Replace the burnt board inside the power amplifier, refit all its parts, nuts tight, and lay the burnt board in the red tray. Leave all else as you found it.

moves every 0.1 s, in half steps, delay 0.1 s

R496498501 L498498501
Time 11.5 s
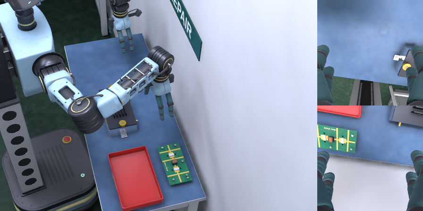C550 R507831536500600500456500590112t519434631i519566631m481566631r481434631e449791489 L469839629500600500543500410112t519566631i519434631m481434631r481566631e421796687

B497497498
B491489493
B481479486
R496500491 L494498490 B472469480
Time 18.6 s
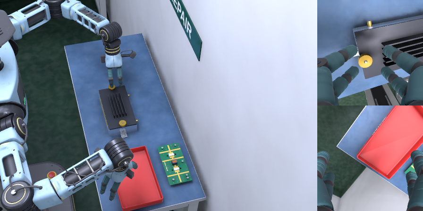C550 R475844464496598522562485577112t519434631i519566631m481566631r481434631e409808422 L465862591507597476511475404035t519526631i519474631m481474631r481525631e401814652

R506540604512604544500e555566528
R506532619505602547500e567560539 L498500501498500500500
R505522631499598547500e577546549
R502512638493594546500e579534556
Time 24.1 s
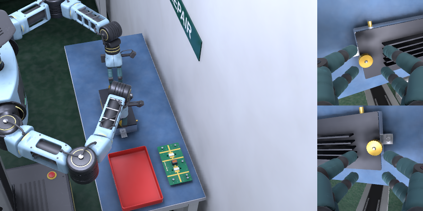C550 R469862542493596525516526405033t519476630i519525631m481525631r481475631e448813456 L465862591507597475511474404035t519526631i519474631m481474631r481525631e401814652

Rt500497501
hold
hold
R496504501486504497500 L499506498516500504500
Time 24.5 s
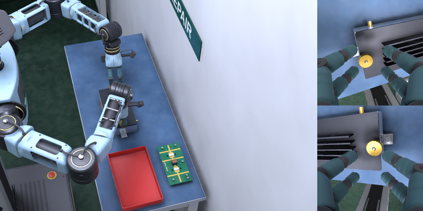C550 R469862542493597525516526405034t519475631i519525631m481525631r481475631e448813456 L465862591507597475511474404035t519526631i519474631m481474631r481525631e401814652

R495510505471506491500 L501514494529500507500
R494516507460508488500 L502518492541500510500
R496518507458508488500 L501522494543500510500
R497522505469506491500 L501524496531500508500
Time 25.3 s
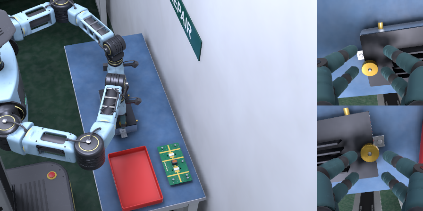C550 R469868542500600500512500401034t519475631i519525631m481525631r481475631e452811468 L465869591500600500512500401035t519525631i519475631m481475631r481525631e409812643

R498508500t500511500i500489500m500489500r500511500e501500504 L498508500t500496499i500505499m500505499r500495499
R498504500t500502499i500496499m500496499r500504499e501498504 Lt500489495i500518493m500518493r500482493
Rt500512494i500481492m500484493r500516493e501498504 Lt500482490i500529484m500532483r500468483
Rt500522488i500467481m500471483r500529483 Lt500476487i500536476m500540474r500460474
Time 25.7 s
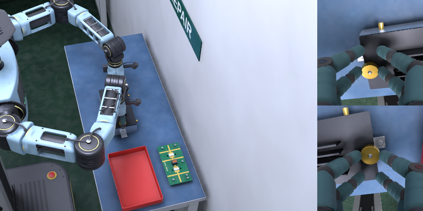C550 R469870543501600500512500401023t519481632i519520631m481516630r481484630e452811468 L465870591500600500511500401008t519513628i519489628m481481631r481519631e410813643

Rt500526486i500462476m500468479r500532479 L498500500t500484492i500524484
Rm500478485r500522485 Lt500491496i500514492m500533482r500467482
Rt500523490i500467482m500482489r500518489 Lt500497499i500505497m500525489r500476489
Rt500518494i500475489m500489495r500511495 Lt500504501i500496501m500515494r500485494
Rt500513496i500480492m500495498r500505498 Lt500510504i500487505m500506499r500494499
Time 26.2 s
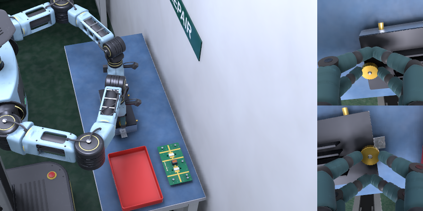C550 R469870543500600500512500401019t519482630i519518630m481505626r481495626e452811468 L465870591500600500511500401000t519508626i519497625m481482630r481518630e409813643

Lt500511504i500486505m500503499r500497499
Rt500516494i500478491m500492496r500508496 Lt500502501i500497501m500512496r500488496
Rt500514495i500480492m500494497r500506497 Lt500486494i500518490m500528487r500472487
Lt500475487i500533478m500540475r500460475
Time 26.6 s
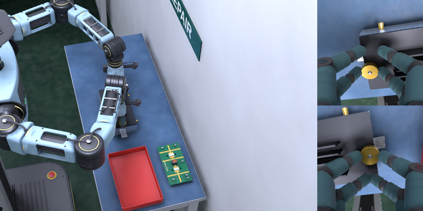C550 R469870543500600500512500401020t519482630i519518630m481506626r481494626e452811468 L465870591500600500512500401016t519518630i519486629m481481631r481519631e409813643

R499500496500486500500t500512497i500483494m500497499r500503499 L498500501500486500500t500484492i500523486m500536480r500464480
R500500490500442500500t500510497i500486495m500499500r500501500 L496500509500444500500t500496498i500507496m500527486r500473486
R504500483500396500500i500487495m500500501r500500501 L492500515498398500500t500502501i500498501m500518492r500482492
R509500480500364500500m500499500r500501500e495498488 L488500518500366500500t500508503i500489505m500509497r500491497
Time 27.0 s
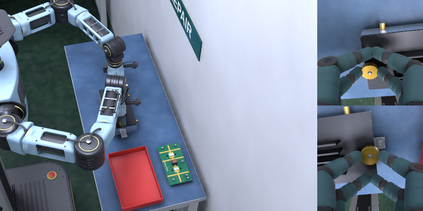C550 R469870542500600500521500402021t519481631i519519631m481507627r481493627e452811467 L465870591500600500520500402000t519508626i519498623m481482630r481518630e409813643

R513500480500350500500i500485495m500498499r500502499e497498489 L483500519500354500500t500511504i500485506m500503499r500497499
R518500484498346500500t500511496m500497498r500503498e499500496 L480500514500350500500t500506502i500490504m500507498r500493498
R521500489500344500500i500484494 L477500511500348500500t500498500i500502500m500513496r500487496
R522500493500344500500t500512496i500483494m500496498r500504498e501500506 L474500504500348500500t500494498i500507497m500514495r500485495
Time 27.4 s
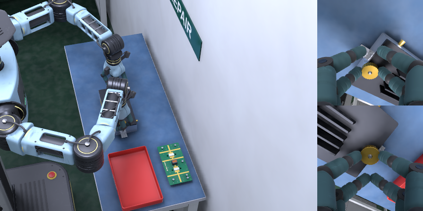C550 R471870539500600501584500446021t519482631i519519631m481507627r481493627e451811465 L463870594500600500583500444016t519518630i519486629m481481631r481519631e407813646

R523500497500342500500r500503499e502498509 L473500500500348500500t500498500i500503499m500510497r500490497e489494512
R524500504500342498500t500511497i500484494m500497499e505498514 L475500494500348500500t500498500i500503499m500513496r500487496e494496509
R522500510500342498500e504502515 L476500490500348502500t500498499i500503499m500514495r500486495
R519500515500344498500e505502520 L479500485500348502500t500498499
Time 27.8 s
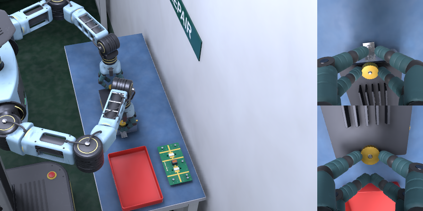C550 R475870539500600500595500531021t519482631i519519631m481506627r481493627e452811466 L459870595501600500597499526007t519514629i519490627m481481630r481519631e405813649

R514500518500344500500t500510497i500485495m500498499r500502499e506502524 L482500481500348502500t500498499
R509500521500344500500i500486495m500499499r500501499e507502529 L487500478500348500500t500499500
R505500524500342498500t500509497i500487496m500501500r500499500e506500526 L491500477500348500500i500501500
R500500525500342498500 L496500474500348500500
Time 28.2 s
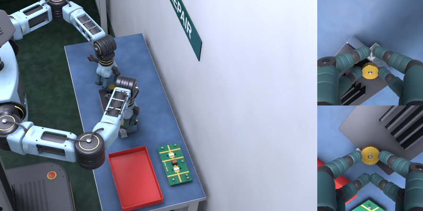C550 R478870541499600500537500593021t519482631i519519631m481507627r481493627e452811469 L456870592500600500544500590002t519511628i519493626m481482630r481519631e405813649

R495500519500372498500t500506498i500491497 L501500480500376500500t500501500i500500501m500513495r500487495
R499500506500462500500t500501500i500498499m500499500r500501500 L499500494500462500500t500505501i500494502m500507497r500492497
R500500490500554500500t500498500i500501500m500501500r500499500 L498500508498554500500t500511503i500486504m500498500r500501500
R499500479500620500500t500496500i500503500m500503500r500497500e496498483 L499500520498620500500t500513503i500482504m500493501r500506500
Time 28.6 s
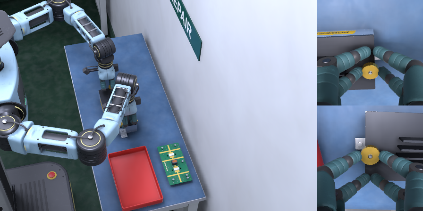C550 R478870545500600500468500595022t519481631i519520631m481508627r481492627e453812472 L456870589500600501478499597004t519512628i519492627m481482630r481519631e406813647

R495500476500648500500t500494500i500506500m500510501r500490501e495496478 L503500523500646500500m500493501r500507501
R492500475500656500500i500508500m500513503r500487503e495498478 L507498522500654500500m500494501
R487500478500658500500i500504500m500512503r500488503e495496480 L512498519502656500500m500497500r500502500
R482498481500658500500i500501500m500509502r500491502 L517498516502656500500m500499500
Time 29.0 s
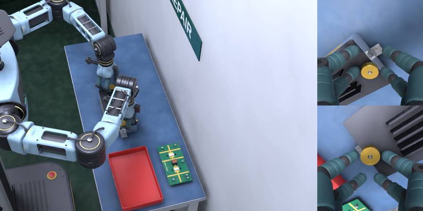C550 R478870541500600500539500592033t519475631i519525631m481515628r481485628e452811469 L457870593500600500547500588033t519525631i519476631m481475631r481525631e404813649

R479498485500658500500i500499500m500506501r500494501 L520500513500656500500
R476498490500658500500m500504501r500496501 L521500507500656500500
R474500496500658500500i500499500 L522498501500658498500
R473500500500658500500e499496498 L521498497500658498500
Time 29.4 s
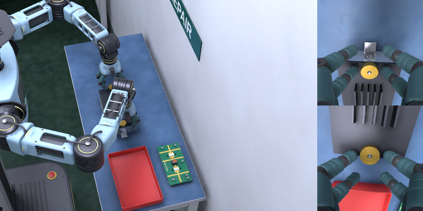C550 R475870539500600500596500528036t519475631i519526631m481524630r481476631e451811466 L460870595499600500598501520034t519525631i519475631m481474631r481526631e405814648

R474500506500658502500t500505500i500495500m500496500r500504500 L521498491500658498500t500495500i500505500m500505500r500495500
R475498510500658502500 L518500486500656500500e517494481
R478498515500658502500t500505500i500495500m500495500r500505500 L514500483500656500500t500495500m500505500
R483498519500658500500t500505500i500495500m500496500r500505500 L511500480500656500500t500495500i500505500m500505500r500495500
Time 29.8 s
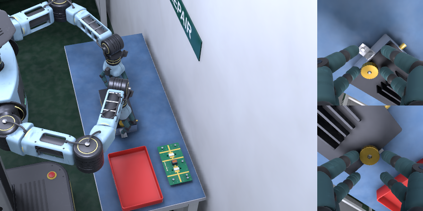C550 R471870539500600500582500443029t519478631i519523631m481523631r481477631e451811465 L464870594500600500577500437028t519522631i519478631m481477631r481522631e407813646

R489500518500630500500t500501500i500495500m500496500r500504500 L507498481500628498500t500499500i500501500m500501500r500499500
R497500505500542500500t500504499i500496499m500496499r500504499 L501498494500540498500t500497499i500505499m500506499r500494499
R502500492500450500500t500507497i500491497m500492497r500508497e499496498 L496498507499446498500t500495498i500509497m500511497r500490497
R506498483500382500500t500510496i500487495m500488495r500512495 L489498518498380500500t500492497i500513495m500515495r500486495
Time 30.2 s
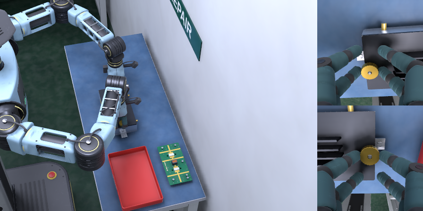C550 R469870542500600500525500403023t519480631i519520631m481518631r481482631e452811467 L465870591500600500518501402021t519518631i519481631m481479631r481520631e409813643

R511498480500356498500 L485498519500354500500i500510496
R516498483500348498500t500511497i500486495m500493498r500507498 L480498516500346500500
R520498486500346500500t500510497e499500496 L476498513500344500500t500506503i500491504m500502500r500498500e486496517
R523498491500344500500e500498500 L474498506500344500500m500503500
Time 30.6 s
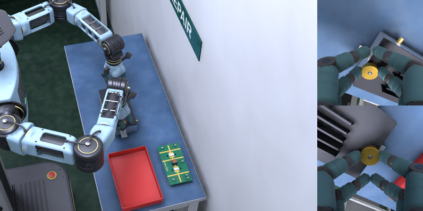C550 R471870539500600500582500442021t519481630i519519631m481507626r481493627e451811465 L464870594500600500578500438001t519511628i519493626m481481631r481519631e407813646

R523498497500344500500e502500507 L473498502500344500500
R522498503500344500500e502500509 L474498496500344502500r500496500
R521498507500344500500e504502515 L475500492500342502500m500505499
R520498513500344500500e505500520 L479500487500342502500r500495499
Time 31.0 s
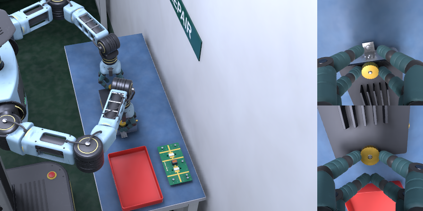C550 R475870539500600500597500526021t519481631i519519631m481507627r481493627e452811466 L460870595501600500598499520017t519517631i519484631m481480632r481520632e405813649

R517498516500346500500e506502524 L481500483500342500500m500506499r500494499
R512498519500346498500e506502524 L485500478500344500500
R507498522502346499500e505502522 L489500477500344500500m500507498r500494498
R501498523502344500500e505504522 L496500474500344500500m500507498r500493498
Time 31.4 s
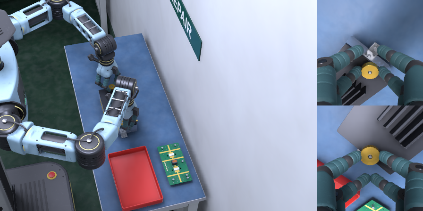C550 R478870541500600500543500590021t519482631i519519631m481507627r481493627e452811469 L456870593500600500546500589018t519517631i519483631m481480632r481519632e404813649

R497498522500358500500e504500519 L499500477500358500500m500508498
R496498516500402500500 L500500484498402500500r500492498
L500498492498448500500m500508497
Lm500508497r500491497
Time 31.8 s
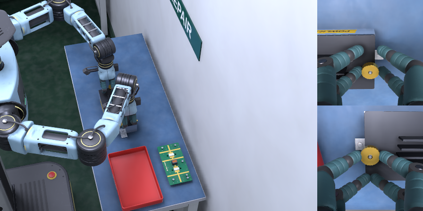C550 R478870545500600500466500594021t519482631i519519631m481507627r481493627e453811472 L456870589500600501470499595018t519517631i519483631m481481632r481520632e406813647

Lm500509497
L498500500r500490497
Rt499509497i500487495 Lt500502500i500498500m500507497r500492497
R499498494500534500500t500504499i500494498m500499500r500501500 L497500505500534500500t500508500i500491500m500500498r500499497
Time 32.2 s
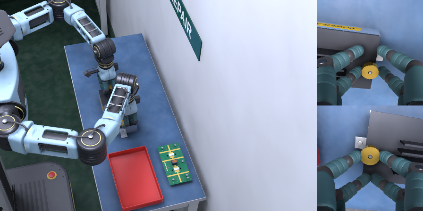C550 R478870545500600500459500591021t519482631i519519631m481507627r481493627e453811473 L456870589500600500462500592018t519517631i519483631m481481632r481519632e406813647

R501498486500582500500t500499500i500501500m500501500r500499500 L495498513500582500500t500508500m500499498r500501497
R501498480500624500500t500497500i500503500m500503500r500497500 L495498519500624500500i500494500m500498498r500502498
R497500477500646500500t500495500i500504500m500505500r500495500e495496480 L499498522500646500500m500498499r500502499
R492500475500652500500t500493500i500507500m500512502r500488502 L505500522500654500500m500497500r500503501
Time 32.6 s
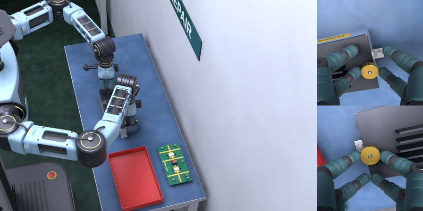C550 R478870543500600500502500600026t519479631i519521631m481509627r481491627e453812471 L456870591500600500506500600034t519525631i519475631m481479630r481521629e405813648

R487500478500654500500m500513503r500487503 L509500521502656500500m500497500r500504501
R482500479500654500500t500498500i500502500m500511503r500488503 L514500518502656500500m500497501
R479500485500654500500m500507502r500492502e496502485 L517498514500656498500r500502501
R476498488500656502500m500505501e497500489 L520498509500658500500r500501501
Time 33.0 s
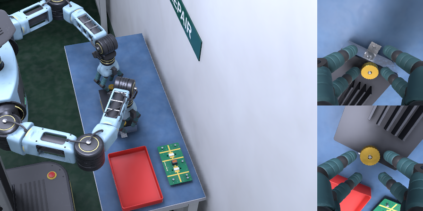C550 R477870540500600500578499563037t519474631i519527631m481522630r481478630e452811467 L458870594500600500580500560035t519526631i519475631m481476630r481525630e404813649

R475498494500656502500e497496489 L521498505500658498500m500499501
R473498500500656502500r500498500e499498496 L523500499500658498500
R474500504500654500500t500502500i500498500m500498500r500502500e500500500 L522498495500656498500t500497500i500502500m500502500r500498500
R475500508500654500500t500505500i500495500m500496500r500504500e501498504 L519498488500656500500t500494500i500505500m500505500r500495500
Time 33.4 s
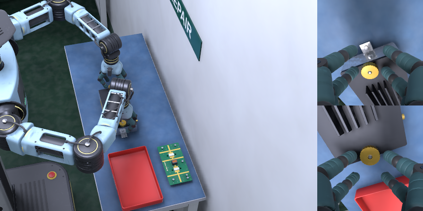C550 R473870539500600500598500481036t519474631i519526631m481525631r481475631e451811465 L462870595500600500597500476035t519525631i519475631m481474631r481525631e406813648

R478500513500654500500 L516498485500656500500r500495500
R481498518500656500500t500505500i500495500m500496500r500504500 L513498480500656500500t500494500i500505500m500505500r500495500
R485498521500652500500t500504500i500495500m500496500r500504500 L509498480500654498500i500505500m500505500r500495500
R491498512500586500500t500501500i500499500m500499500r500501500 L503500486500588498500t500498499i500503499m500504499r500496499
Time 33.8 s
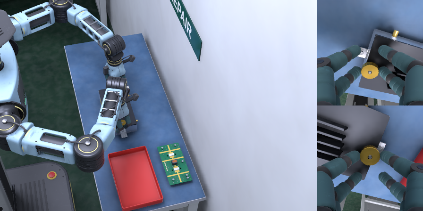C550 R470870541500600500549500413026t519479631i519521631m481520631r481480631e452811466 L465870592499600500543500410022t519518631i519480631m481479631r481521631e408813645

R499498498500490500500t500504499i500492498m500493498r500507498e500498500 L498500501500492498500t500495498i500508497m500509497r500490497e500496502
R506498485500406500500t500509497i500485494m500487495r500514495e498496491 L492500515498408500500t500499500i500501500m500503500r500497500e493496511
R511498480500362500500t500512495i500481492m500483493r500517493e497494489 L487498520498362500500t500501501m500503500
R514498483500348500500i500483493m500488495r500512495 L483498519500348500500m500504500r500497500
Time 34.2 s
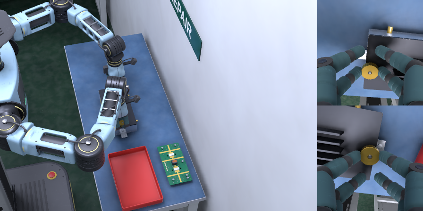C550 R470870541500600500552500414021t519481631i519519630m481511628r481489628e452811467 L465870592500600500545500411015t519515631i519485630m481480631r481519631e409813644

R520498486500344500500t500513496i500481493m500492497r500508497 L478498515500344500500r500496499
R523498491500342500500 L475500510500344500500m500505499
R524498495500342498500e501502504 L474500506500344500500m500506499r500495499
R522498501500342498500e503500511 L473500500500344500500r500494499
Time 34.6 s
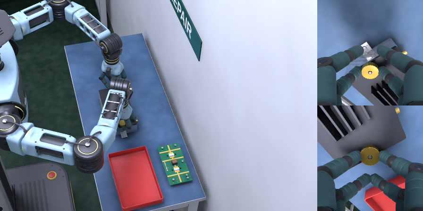C550 R473870539499600500599501485020t519482631i519518630m481506626r481494626e451811465 L462870595501600500597499477018t519517631i519483631m481481632r481520632e406813647

R521498507500342498500e504498515 L475500494500344502500m500506499
R520498513500340500500e505500520 L476500488500342502500m500506498r500493498
R517498516500340500500e506500524 L479500485500342502500m500507498
R514498520500342500500e506502524 L482500481500342500500r500492498
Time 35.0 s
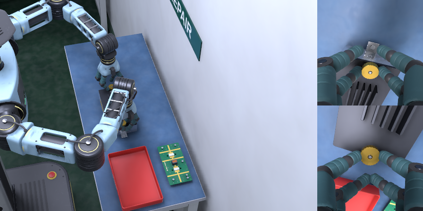C550 R477870540500600500574500567020t519482631i519518631m481506626r481494627e452811467 L458870594500600500580500561018t519517631i519483631m481481632r481519632e404813649

R509498523500342500500t500511496i500482493m500495498r500505498e506500526 L487500478500344500500m500508498r500492498
R502498525500342500500e506502526 L492500475500344500500r500492497
R496498524500344500500t500510496i500484494m500496498r500504498e505498524 L498500475500346500500t500502500i500498500m500506497r500493497
R495498513500412498500t500505499i500493498m500498499r500502499e503502513 L499500485500412500500t500509500i500491501m500499498r500501498
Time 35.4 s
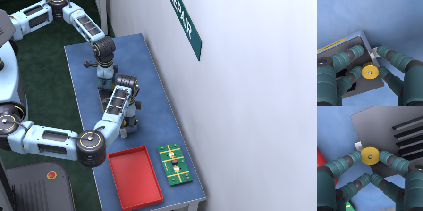C550 R478870543500600500494500600020t519482631i519519631m481507627r481494627e453811471 L456870591500600500504500600018t519517631i519483631m481481632r481519632e405813648

R499498498500508498500t500499500i500501500m500501500r500499500 L498498501498506500500m500498498r500502498
R499498485500592500500t500497500i500502500m500502500r500497500 L496498516498588500500i500494500m500497498r500502498
R497498477500636500500t500496500i500504500m500504500r500496500e496502483 L499498522500632500500m500496499r500503499
R494500476500652500500t500493500i500507500m500511502r500488502e495498478 L503500521500646500500m500496501r500504501
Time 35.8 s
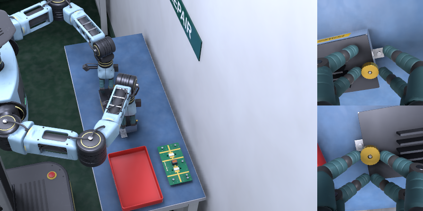C550 R478870543500600500496500600025t519479631i519521631m481508627r481492627e453812471 L456870591500600500505500600034t519526631i519475631m481479630r481521630e405814648

R489500477500654500500i500507500m500513503r500486503e494496476 L509500521502650500500
R484500480500656500500t500498500i500503500m500512503r500488503e495496480 L514500518500652500500m500498501
R479500483500656500500m500509502r500492502e495498480 L517498514500652500500
R477498486500658500500i500499500r500495502e496500485 L518498511500652500500
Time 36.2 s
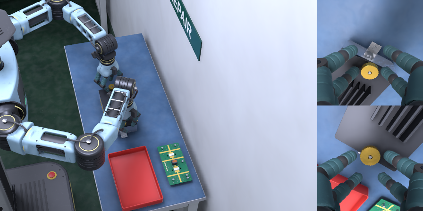C550 R477870540500600500574500567037t519474631i519527631m481521630r481479630e452811468 L458870594500600500578500563035t519526631i519475631m481475631r481525631e404813649

R475498492500656500500m500503501e497498489 L521498505500652498500
R474498498500656500500i500499500m500502501 L522498501500652498500
R475500502500656500500r500499500 L521498497500652498500
R475500508500658500500 L521498491500652498500
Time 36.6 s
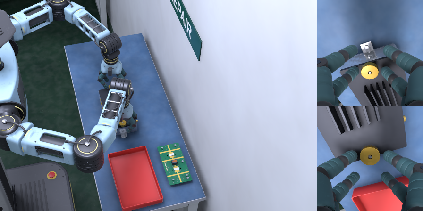C550 R474870539500600500600500497035t519475631i519526631m481525631r481475631e451811465 L461870595500600500600500493035t519526631i519475631m481475631r481525631e405813648

R476500513500658500500t499502500i500498500m500498500r500503500e502500509 L518500486500652498500t500497500i500502500m500502500r500498500e517492481
R479498518500656500500t499504500i500495500m500495500r500505500e505496514 L514500483500652498500t500494500i500505500m500504500r500495500e519494482
R485498521500654500500t500504500i500495500r500505500e505494520 L509498480500650498500
R489498518500622500500t500504500i500495500m500495500r500505500 L506498483500618500500t500494500i500505500m500504500r500495500
